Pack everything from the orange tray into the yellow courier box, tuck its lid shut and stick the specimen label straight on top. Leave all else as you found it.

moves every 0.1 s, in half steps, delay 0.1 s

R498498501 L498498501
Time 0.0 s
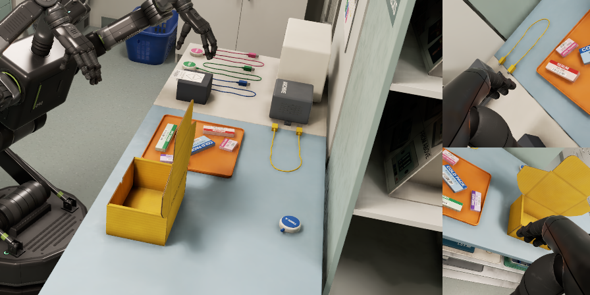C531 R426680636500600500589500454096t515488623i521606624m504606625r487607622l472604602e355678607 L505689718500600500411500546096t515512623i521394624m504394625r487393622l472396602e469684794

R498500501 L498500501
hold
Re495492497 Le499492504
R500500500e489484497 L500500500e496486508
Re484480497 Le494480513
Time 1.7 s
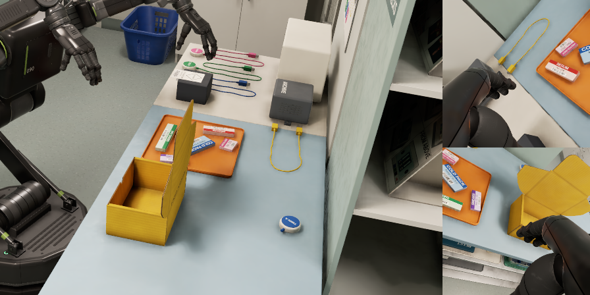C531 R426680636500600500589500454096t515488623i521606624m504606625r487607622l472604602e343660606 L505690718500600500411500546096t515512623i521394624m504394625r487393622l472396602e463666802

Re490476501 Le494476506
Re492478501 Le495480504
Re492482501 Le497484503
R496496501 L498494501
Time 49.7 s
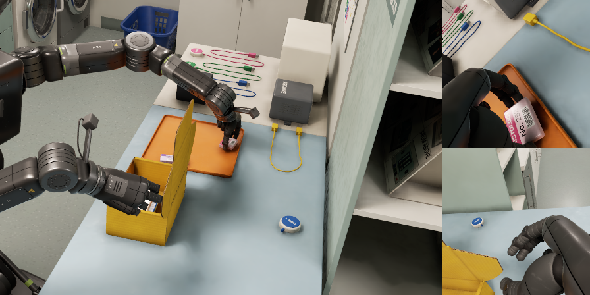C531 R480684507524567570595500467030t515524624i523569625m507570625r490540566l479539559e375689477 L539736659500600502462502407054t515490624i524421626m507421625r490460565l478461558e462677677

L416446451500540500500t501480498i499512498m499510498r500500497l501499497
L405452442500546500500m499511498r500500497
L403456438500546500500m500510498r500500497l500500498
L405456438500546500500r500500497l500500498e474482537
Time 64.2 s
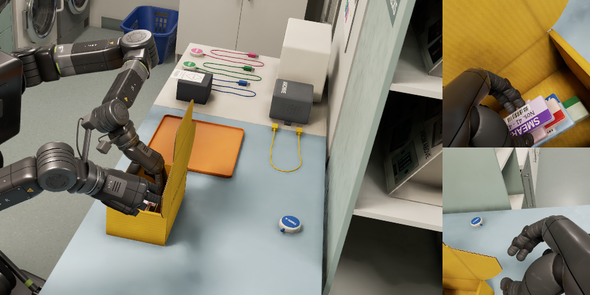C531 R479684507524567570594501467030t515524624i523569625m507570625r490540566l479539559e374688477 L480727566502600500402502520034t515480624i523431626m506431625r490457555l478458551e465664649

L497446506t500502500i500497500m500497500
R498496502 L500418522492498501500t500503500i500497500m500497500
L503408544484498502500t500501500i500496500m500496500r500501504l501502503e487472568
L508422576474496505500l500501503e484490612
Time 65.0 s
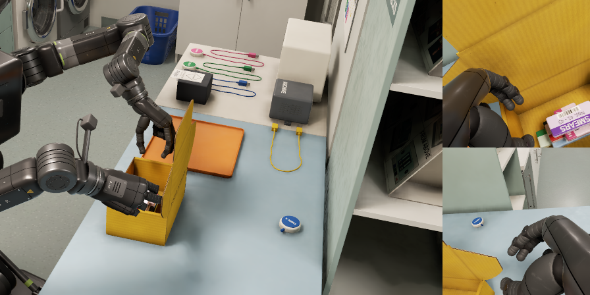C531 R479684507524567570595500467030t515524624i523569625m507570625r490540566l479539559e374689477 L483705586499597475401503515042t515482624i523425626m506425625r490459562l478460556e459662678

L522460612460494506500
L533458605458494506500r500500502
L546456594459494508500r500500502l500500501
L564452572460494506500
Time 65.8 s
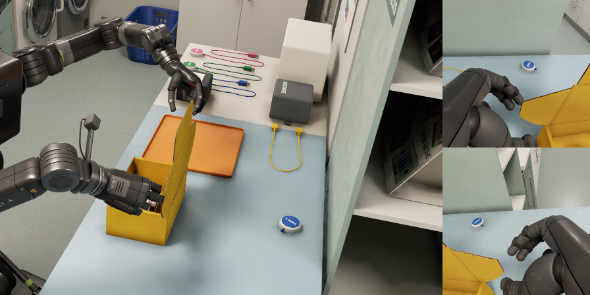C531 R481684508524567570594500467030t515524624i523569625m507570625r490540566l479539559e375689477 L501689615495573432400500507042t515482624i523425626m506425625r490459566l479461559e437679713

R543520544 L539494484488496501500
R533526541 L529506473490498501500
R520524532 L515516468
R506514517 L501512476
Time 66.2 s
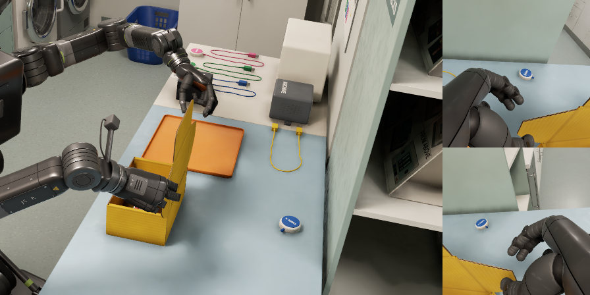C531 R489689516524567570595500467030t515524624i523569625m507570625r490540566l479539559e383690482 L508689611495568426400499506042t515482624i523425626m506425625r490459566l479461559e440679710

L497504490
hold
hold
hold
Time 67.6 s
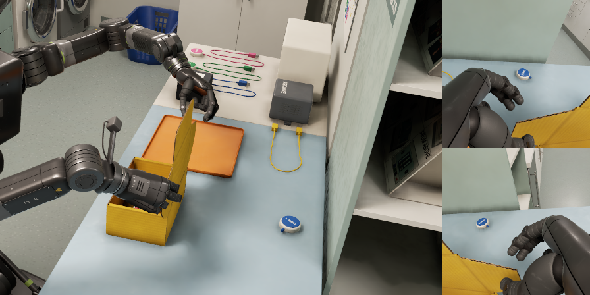C531 R490690518524567570595500467030t515524624i523569625m507570625r490540566l479539559e383691482 L508690609496567426400500506042t515482624i523425626m506425625r490459566l479461559e441678709

R494498481 L502498480500502500500 B497501506
R491498475500504500500 L505498471498504500500 B495501510
R489498467500506500500 L506496463498506500500 B494501512
R488496461500508500500 L510496455500506500500 B493502515
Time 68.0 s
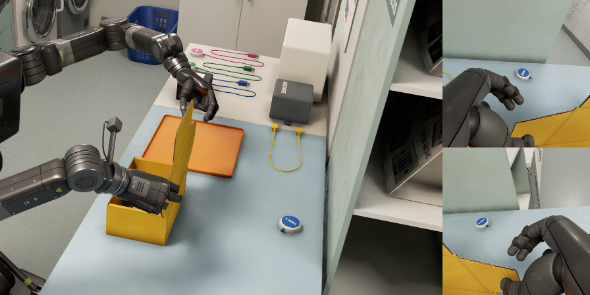C531 R490690518524567570595500467030t515524624i523569625m507570625r490540566l479539559e383691483 L508690609495567426400499505042t515482624i523425626m506425625r490459566l479461559e441677709

R488498453500508500500 L512496447502506500500 B492502518
R486500449500508500500 L514498443500508500500e537484457 B490502520
R485498445500508500500 L515498437500508498500e537482454 B490502521
R484496439500510498500 L515496433500510498500 B489502522
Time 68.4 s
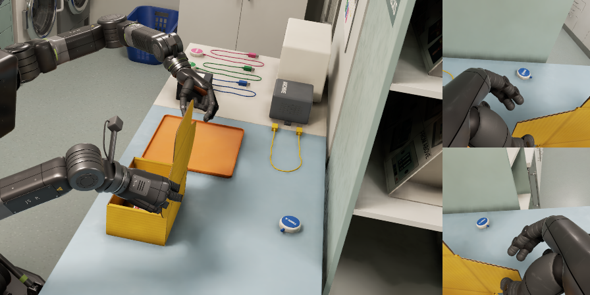C531 R490690518524567570594500467030t515524624i523569625m507570625r490540566l479539559e383691484 L508690609495567426400499505042t515482624i523425626m506425625r490459566l479461559e439675708

R484496438500510498500 L516496432500510498500 B489502523
R486500438500510500500e478496484 L517498432500510500500 B489502523
R485498438500510500500e478492484 L517498430500508500500 B489502523
R486498442500508500500 L518498434500508500500 B489502523
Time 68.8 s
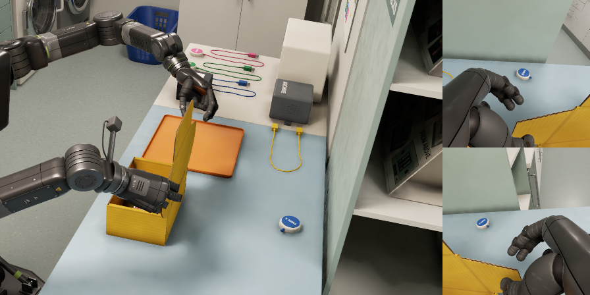C531 R490690518524567570594500467030t515524624i523569625m507570625r490540566l479539559e383691486 L508690609495568426400499506042t515482624i523425626m506425625r490459566l479461559e437673707

R484496445500508500500 L515496439498508500500 B490502521
R485498449500508500500 L513498443498508500500 B491502520
R489498455500508500500 L512498449500506500500 B492502517
R492500459500506500500 L512496455500506498500 B493502515
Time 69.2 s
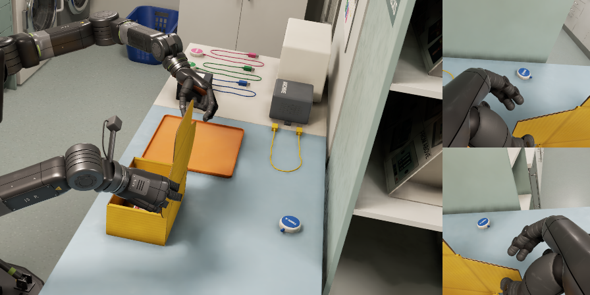C531 R490690519524567570595500468030t515524624i523569625m507570625r490540566l479539559e383690488 L508690609496567426400499505042t515482624i523425626m506425625r490459566l479461559e433672705

R491498467500506500500 L508496465e517496468 B494501512
R493496475 L505498472500504500500e513494473 B496501510
R494496485 L502498482500502500500 B497501506
R497498492 L501498490
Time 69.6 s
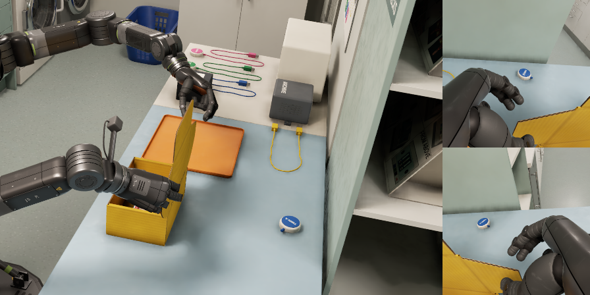C531 R490690518524567570595500468030t515524624i523569625m507570625r490540566l479539559e383690489 L508690609496567426400499505042t515482624i523425626m506425625r490459566l479461559e431671703

hold
hold
R498496502
hold
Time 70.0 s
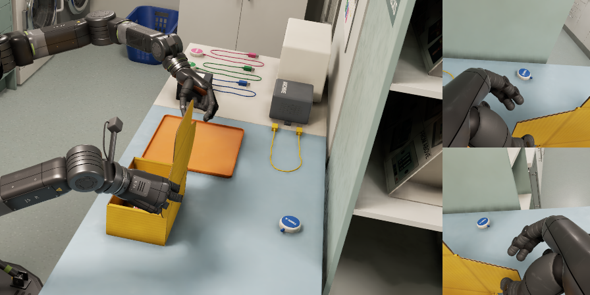C531 R490690518524567570595500468030t515524624i523569625m507570625r490540566l479539559e383690490 L508690609496567426400499505042t515482624i523425626m506425625r490459566l479461559e431671703

hold
hold
hold
Le504512497
Le509532495
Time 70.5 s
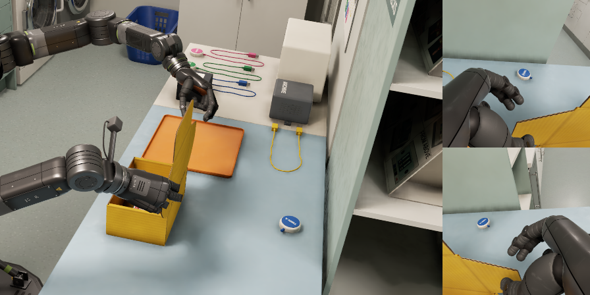C531 R490690518524567570595500468030t515524624i523569625m507570625r490540566l479539559e383690490 L508690609496567426400499505042t515482624i523425626m506425625r490459566l479461559e431671703

Le511546493
Le509548493
Le509546489
Le510548485
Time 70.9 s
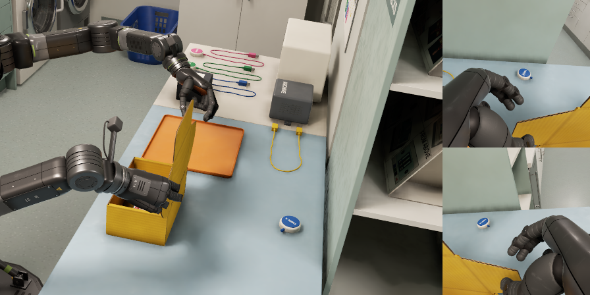C531 R490690518524567570595500468030t515524624i523569625m507570625r490540566l479539559e383690490 L508690609496567426400499505042t515482624i523425626m506425625r490459566l479461559e433678702

Le510548483
L498498500e509548481
Le509542481
hold
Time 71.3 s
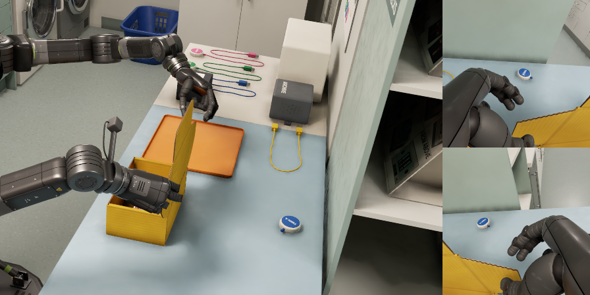C531 R490690518524567570595500468030t515524624i523569625m507570625r490540566l479539559e383690490 L508690609496567426400499505042t515482624i523425626m506425625r490459566l479461559e434687700

L498498502
hold
hold
hold
R502512514t500502500i500499500m500499500 L498510488t500499500i500502500m500501500
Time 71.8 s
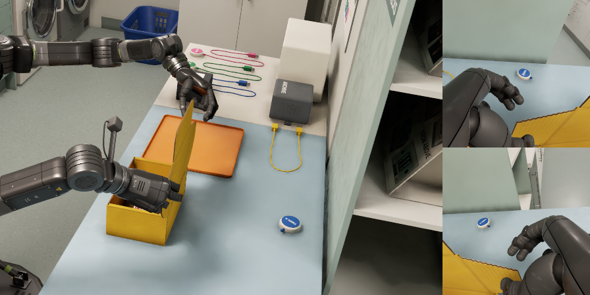C531 R490690518524567570595500468030t515524624i523569625m507570625r490540566l479539559e383690490 L508690609496567426400499505042t515482624i523425626m506425625r490459566l479461559e435690699

R505524527500502500500t500506500i500495500m500496500 L497524473498502500500t500495500i500506500m500505500
R506530533 L496530467
R507522525t500505500i500495500m500495500 L497522475t500495500i500506500m500505500
R504512515t500505500i500495500m500495500 L496510487500500498500t500496500i500506500m500505500
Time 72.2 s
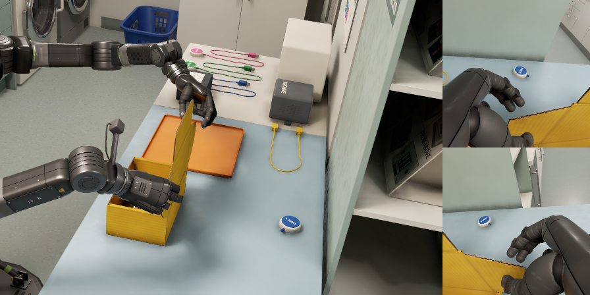C531 R491694522524567570594500467022t515529625i523565625m507567625r490540566l479539559e383692490 L508694605495567426400499506034t515478624i523430626m506428625r490459566l479461559e435692697

Rt500504500i500495500m500495500 Lt500496500i500506500m500505500
Rt500505500i500495500m500495500 L496498499t500496500i500506500m500505500
Rt500505500i500495500m500495500 Lt499496500i500506500m500505500
R498498502t500505500i500495500m500495500 Lt499495500i500506500m500505500
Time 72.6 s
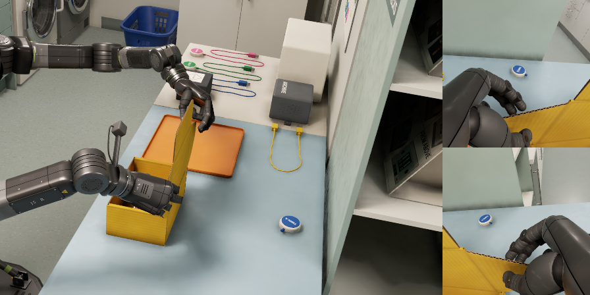C531 R492696524524567570594500467011t515534625i523559626m507561625r490540566l479539559e384693490 L507696603496567426400500506023t516474624i524437626m506434625r490459566l479461559e436693696

Rt500505500i500494500m500495500 Lt500495500i500506500m500505500
Rt500505500i500494500m500495500 Lt500495500i500506500m500505500
Rt500502500m500495500 Lt500495500i500507500m500505500
Rt500504498i500498498m500499499 Lt500495500i500506499m500505500
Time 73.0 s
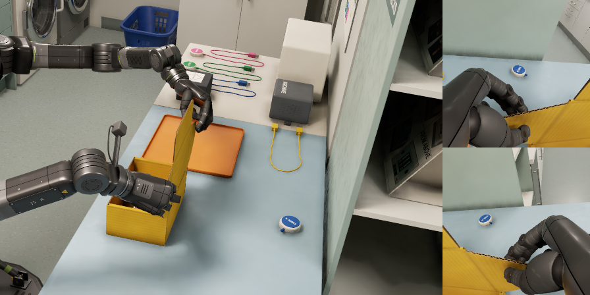C531 R492696524524567570594500467001t515539625i524553626m507555626r490540566l479539559e384693490 L507696603496567426400500506011t515468625i524444626m506441625r490459566l479461559e436693696

Rt501509497i499497498m499498498r500501498l500500498 Lt500495500i500504499m500505500
Rt501514494i499496497m499497497r500500497 Lt500495500m500505500
R496498501500502500500t501513496m499495498l501500497 L498498502500498500500t500498499i500502499m500501499
R489498505500514500500i498494498r500500497 L490498501500486500500t500495498i499505498m500501498r500500499
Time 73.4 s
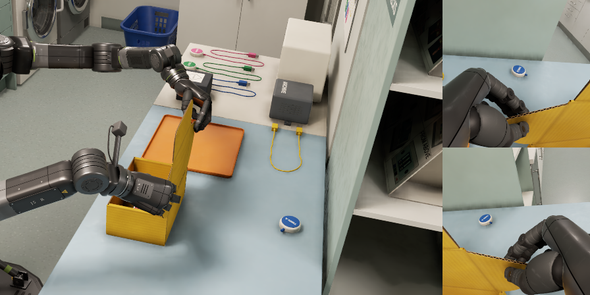C531 R492696524524567570594500467000t515540624i524553625m506555625r490540564l479540558e384693490 L507696603496567426400500506001t515463625i524448626m506446626r490459566l479461559e436693696

R483498508500526500500t502511496r500500497l501501498 L480498499500474500500t501491496i498507497m500503497r500500497l500499498
R474498513498538500500m500494497r500500497l500500498 L470496500500462500500t501489496m500505498l501500497
R469498518500544500500 L466496498500454500500r500500497l501499497
R469498522500548500500r500500497l500500498 L463498493500452500500r500500497l501499497
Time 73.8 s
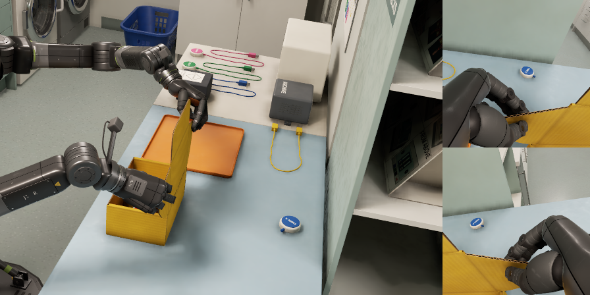C531 R490696525535567565588500453000t515540624i523552625m506555626r490540561l479540555e379693487 L505696603507567426400500491000t515462624i524450625m506446625r490459564l479461558e435693698

R470498526500548500500 L461498487500452500500r500500497
R469498534500544500500 L458496480500458500500t503491497m499506497r500500497l500500498
R472496541500536500500t503510497m499492496r499501498l500501498e515492508 L457496476500464500500t504492498r500500497l500500498
R476496547500526498500 L458496468498472500500
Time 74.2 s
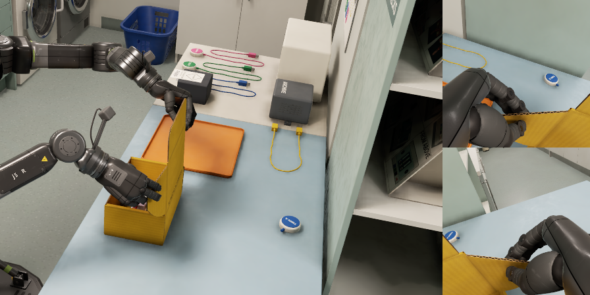C531 R484696527554567551569500427000t514541624i523553626m506556625r491540559l479540553e376692485 L500696603530567432409500459000t513461623i524450625m507445625r490459560l479460554e436692695

R480498548500520500500 L462498465498480500500t504492498i497508497r500499498l500499498
R486500547502512500500i499492497m500496499r500501499l500501499 L467498463500488500500
R492498545500506502500 L472498466502494500500i498509497m500501500r499499498
R496500542500502502500t500512496m501500500r500502499 L480500467
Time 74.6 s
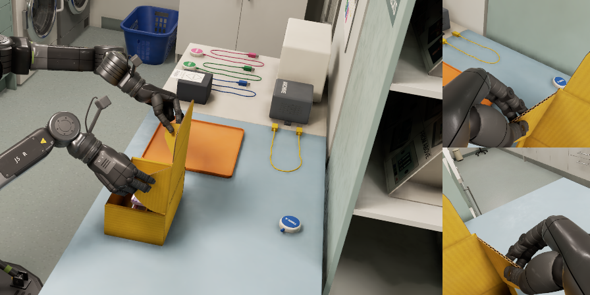C531 R480696534562567542556500417000t517539625i524556626m506552624r490541557l478541552e379691487 L493695597541566437416500445000t516463624i524446626m506450623r491459558l479459552e439691686

R501498540 L486500468t500489496m500498501r499499499l500499499e506492471
R503500537t496512496i497488496m500499499 L488500470t497490497m500501499
R502500534 L488502472
R492508531t493511496 L481508479
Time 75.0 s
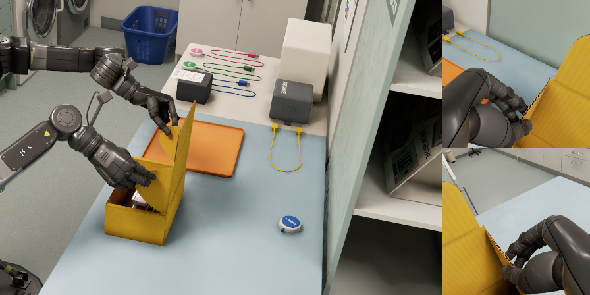C531 R480695538563567539553500415003t520539625i524560627m507554625r490543556l478542551e383691490 L491695594543567440418501442003t521463624i525442628m506449624r490458556l478458551e440690681

R480518528 L470516484t493490496r500499499
R468530526 L459528489
R462540527t493511496 L455538492500508502500
R462552527 L452552494
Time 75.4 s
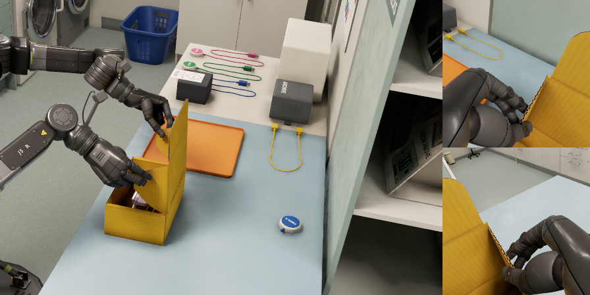C531 R477697540564566538552499415006t519538625i524562628m506555625r490543556l478542551e382692489 L487697593544566440419501441006t519466625i526441628m506450623r490457556l478458551e440691681

R465560524m500498500e476522487 L456560494e494528513
R469564522e476522487 L460564495
R473566521 L467566494
R483562520 L475564493
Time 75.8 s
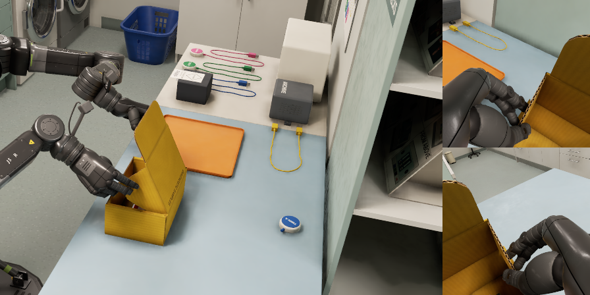C531 R469706542564566539552499415009t515536625i524563628m507555626r490543556l478542551e377696486 L479706594545566439419501442008t517467625i527439628m506450623r490457556l478458551e439696684

R490554517t498516495m500499499 L485554492
R496536514 L491536491
Rt499516495m499496498
hold
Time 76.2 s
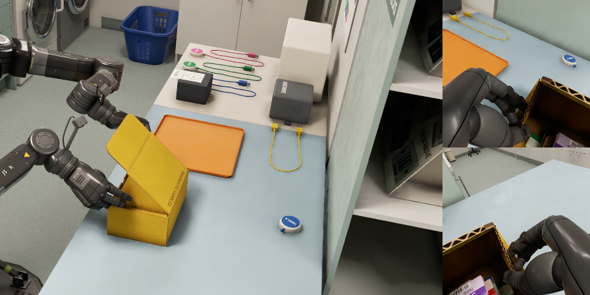C531 R466716544564566539553499415009t514534626i525564628m506554625r490543556l478542551e375701486 L476716594544566439419501442009t516468625i527439628m506451623r490457556l478458551e438702685

Lt499485496i495518494
hold
Rt500508498i499490498m500499500 L495502493t500493498i498509498
R499500510t500501500i500501500m500501500 L493500495t500500499i501500500
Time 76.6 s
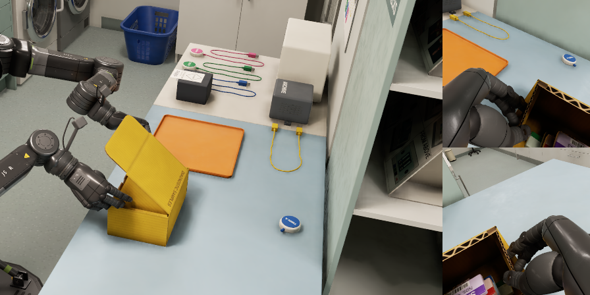C531 R466716544564566539553499415009t514534626i525564628m506552624r490543556l478542551e374701486 L476716594544566439418501442009t516469625i526439628m506451623r490457556l478458551e438702685

R495496509t500499500 L492498497t500501500i500499500m500499500
R491492505t499499500i499502500m500503500 L490492503t499502500i500498500m500498500
R484482498500492500500t499498499i499501499m500503500 L487482510500506500500t499502500i499498500m500497500
R479470487498490500500t499497499i499501499m500504500 L485468522500510500500t499502499i499498499m500496500e495480536
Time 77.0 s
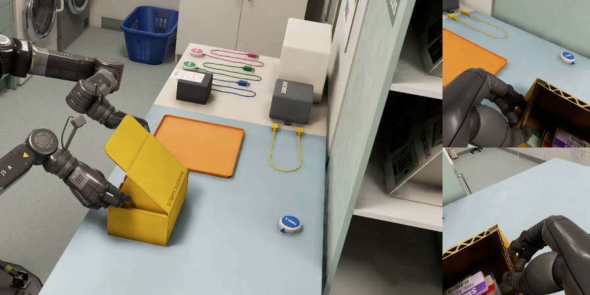C531 R465715544562567541555500416013t515533626i524567629m506554624r490543556l478542551e374700485 L475715594542567438417500444014t516471625i527435629m506449623r490457556l478458551e438702685

R489464476496476497500t500494499i499504498m500509501r500500503l501498502 L500466528502524498500t499506499i499494497m500489501r500501504l500501503e486476561
R515470466495458495500t500491499i499509498m500514501r500499504l501498503 L529470528503544494500t499510499i497489496m500483502e473480585
R538476457495444493500t501488499i500509498m501518501r500498507l501498506 L553478525503556490500t499514500i498487498m500481502r500502507l501502506e463486594
R548480454495438493500t501489500i500507499m501515501 L565482525501562490500t500510500i498492499m500485501l500501503e461486584
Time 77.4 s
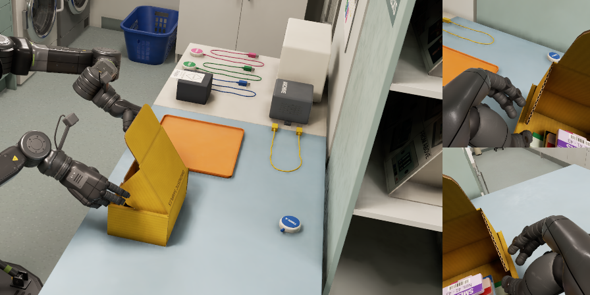C531 R465710540554567551570497429029t514525625i523574626m506565625r490542559l479540553e366697481 L477710598530567432408503462032t515478624i525427625m506435624r490458559l478459554e435698695

R548480458495440491500r500500503l500499503 L562482520501560490500t500504500i500498500m500491501r500500503l500500503e468482562
R543480463495446489500i500501500r500500502l500500502e506478501 L556480517499556490500t500499500r500500502l500500502
R542480471495450489500r500500502l500500502 L549480511499554490500r500500502
R543480483495450491500 L545480498501552490500
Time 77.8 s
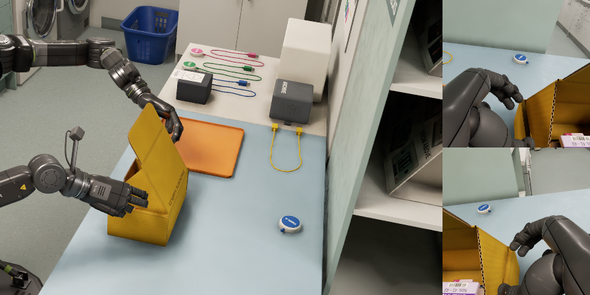C531 R473707533534567566592491462046t515516625i523578626m507577626r490541564l479539558e362693479 L487707601506567426400509500047t515484624i524422625m506423625r490459564l478460558e429695708

R543478496495448491500r500500502 L542480487501552490500r500500502l501500501
R541478511495448491500 L538478475501552490500
R538480521495452491500 L530480470499548492500
R525484522497466494500 L516484474499534494500l500501501
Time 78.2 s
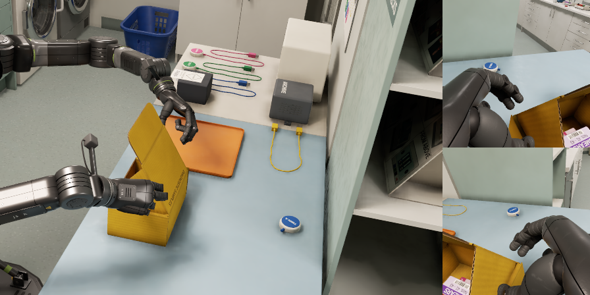C531 R481703532514567573599485495047t515516625i523578626m507577626r490541566l479539559e373694484 L495703599484568428407515534046t515484624i524422625m506423625r490459566l479460559e432692704

L504492486
L496494497500504498500
hold
hold
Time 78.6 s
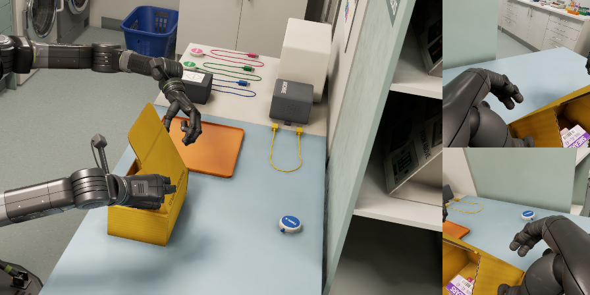C531 R483702534507568573598483506047t515516625i523578626m507577626r490541566l479539559e381695489 L496702596477568430412516545046t515484624i524422625m506423625r490459566l478461560e435694698

hold
L500500502
R499500504 L499500504
L497500506
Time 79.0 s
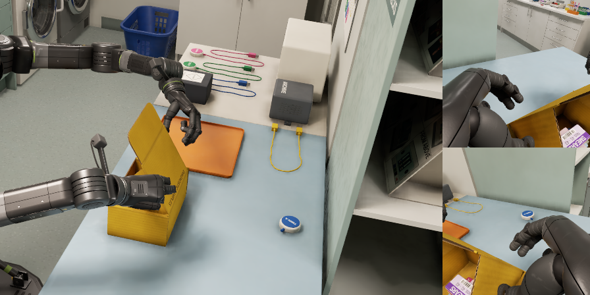C531 R483702534507568573598483506047t515516625i523578626m507577626r490541566l479539559e381695489 L496702596477568430412516545046t515484624i524422625m506423625r490459566l478461560e435694697

hold
L498498502
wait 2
R486504512495498489500t500504500i500496500m500496500 L481504493498500488500t500496500i500503500m500504500
R477508525495498479500t500506500i500495500m500494500 L466508485495500477500t500495500i500505500m500505500
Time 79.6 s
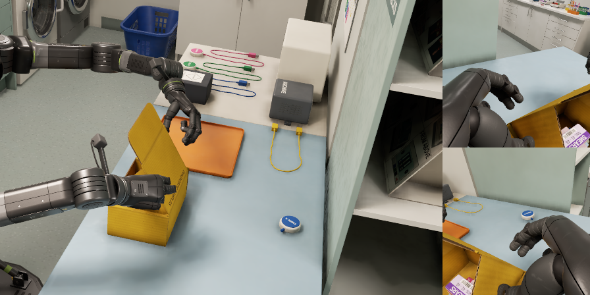C531 R483702535507568573598483506047t515516625i523578626m507577626r490541566l479539559e381695489 L496702596477568430412516545046t515484624i524422625m506423625r490459566l478461560e435694698

R480508532494498481500t500506500i500495500 L467508477496500481500t500495500m500505500
R494500531t500506500i500494500m500494500 L483500476497500492500t500495500i500505500m500505500
R506498529t500505500i500494500m500494500 L494498471t500496500i500504500m500505500
R510500528t500506500i500494500m500499500 L499500474t501495500i500504500m501500500
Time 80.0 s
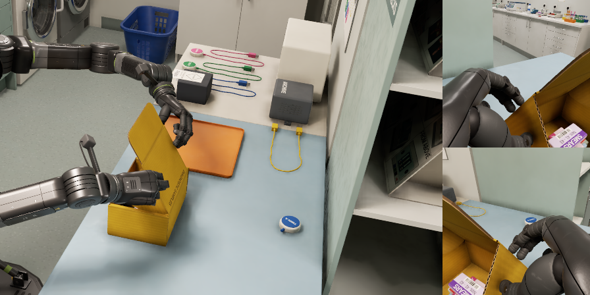C531 R481704539514569571596474507035t515521625i523572626m507571626r490541566l479539559e377698487 L491703592485569429414527544036t514479625i524428625m506429625r490459566l478461560e433695700

R509500525t501507499i500494499 L499498476t501494500i500504500m500499500
R507498521t501508499i500499499e511494506 L499498480t501494500i500504501
R506498517t501509498i500496499m500495499r500500499 L500498486t501498499i499500500m500501499
R506498513t501510498r500500498l500500499 L503498492t501492498i499502499m500505499r500500499l500500499
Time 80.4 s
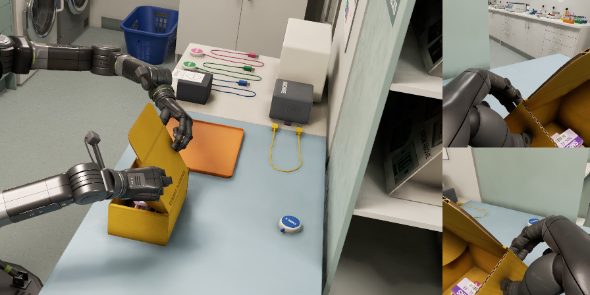C531 R483704543514569571596474507029t514524625i523567625m507570626r490541566l479539559e380698488 L492703588484568429414527544030t514476625i524432626m506429626r490459566l478461560e435695696

R507498507t501508498i500496499l500500498 L503498494r500500498l501499498
R505498507i500496499m500497499r500500498 L504496497t501491498i500503499m500504499r500500497
R505498505t501508498i500495499m500497499r500500498 L504496497i500503500l500500498
R505498505t500509498m500497499r500500498l501501499 L504496497t500492498i500503499m500503499r500500498l500500498
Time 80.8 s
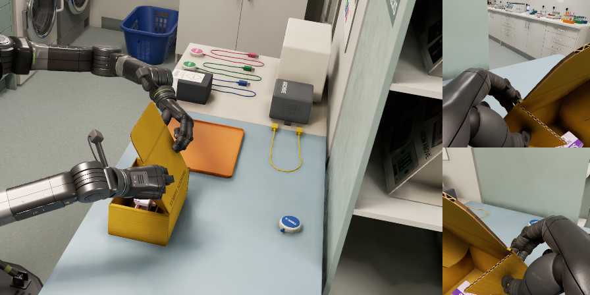C531 R484703544514569571596474507022t515528624i523565625m507566625r490541564l478539558e381697489 L492703587485568429414527544025t515473624i523434625m506433625r490459564l479460558e436695695

R505498505t500509498i499495499m500497499r500500498l501501498 L503498496t500492498i500503499r500500498
R503498504500500498500t500510498i499495499m499497499 L502498498500498498500t500491498i500503499m500503499
R497502506501504494500t500511497i499495499m499496499r500500498l500500499 L498502500499494496500t500491498i500504499l500500499
R489506507501510490500t500511497i500495499l500500499 L490504501495490491500t500491498m500503499r500499499e494494517
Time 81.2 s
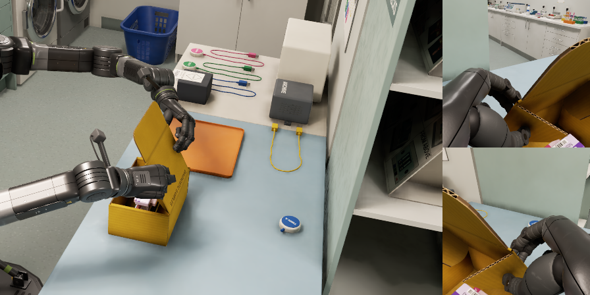C531 R485703544514569571596473507017t515531624i523562624m506563624r490541562l479540556e382697490 L494703586485568429414527544020t515470623i523436624m506435624r490459562l479460556e436695694

R481510508502514486500t500511497i500494499m500496499r500501499 L481510504494486487500t500490497i499505499m500504499e488500527
R479512507502514484500t500511497i499493499m500495499r500501499 L477510505492486485500t500490497m500504499r500499498l500499499e486510526
R481512508502514484500t500511496i499493498m500494498l500500499 L479512503490486485500t500490497i499505499m500505499e487526521
R483510508502512486500t500512496i499492498m500493498 L483510504492488487500t500490497i500505499m499506498r500500498l501499498e490530513
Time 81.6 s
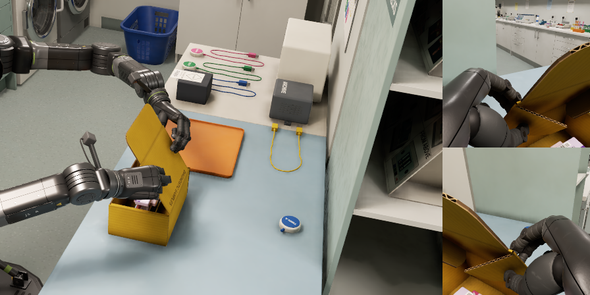C531 R483704545526566571594465499010t515535623i523560624m506561624r490541560l479540555e376699486 L491704586496566425413535536014t515466622i523438624m506437623r490459561l478460555e434696699

Rt500513496m500493498r500500499 L490504503495492493500t500489497i500505499m499506498r500499498e493522507
R494502503501502496500t500512496i499494498m500493497l500501499 Lt500489497i500505499m500507498r500499498l500500498e498508502
Rt500512496i499493498m500492497r500500498 Lt500489497i499505499m500508498r500499498l500499498
Rt500513495i499492497m499491496r499501498l500501498 Lt500489496i499506498m500509497
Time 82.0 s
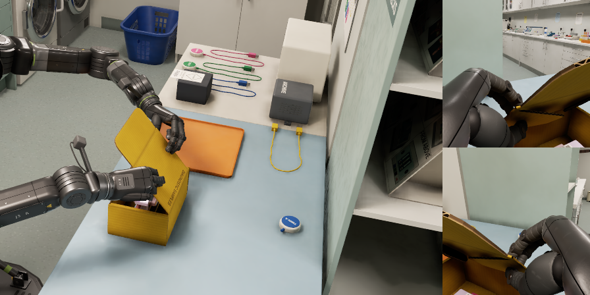C531 R482706546534563570591459494003t515539622i523556624m506559624r490541560l478540554e372699484 L490706586504563423414541529006t515461622i523442623m506439623r490458559l479459553e433700700

Rt500515494 Lt500489496i499506498m499509497r500500498
Rt500517493i499491497m499490496r500501498 Lt500486495i499507498m499510496l500500499
Rt500513495i499494498m500492497r500500499 Lt501485494
R498500498t500505498i499498499m500497499r500500501 Lt501483493i499508498m500512495
Rt500499500i500501500m500501500l500500501 Lt501481492i499509497
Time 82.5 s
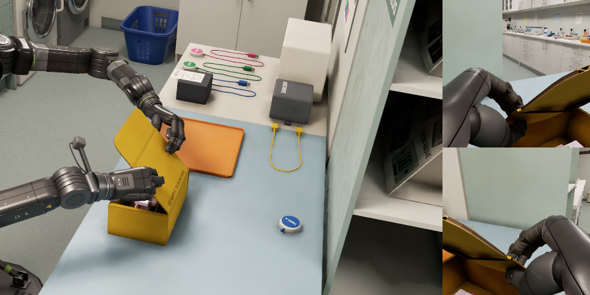C531 R482706546534563570591458494003t515539623i523555624m506558624r490542557l478541552e372700484 L490706586504563423414541529003t515461622i523444623m506441624r490458556l478458551e433700700

R497500496t500499500i500502500m500502500r500500501 Lt501480492m499513495
R497498492t500498500i500502500m500502500 Lt502478491i498510496m498514494
R496498487t500499500i500502500m500502500 L498500500500500500500t502477490i498511496m498515493
R496498481t500496500i500505500m500505500r500499501l500499501 Lt502476489m499516492
